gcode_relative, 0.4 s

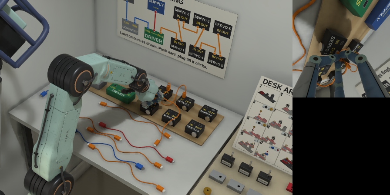R 563 -26 71, 60 -4 -80, 80 -1 60, 9, tips 0 -13 142, 12 -5 144, -11 -5 144. Base. Camera -564 -673 1152, 66 40 -64, 56 -83 5

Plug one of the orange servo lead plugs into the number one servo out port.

G91 G1 X-0.1 Y0.2 Z-10.0 A0.0 B0.0 C0.0 S20.7
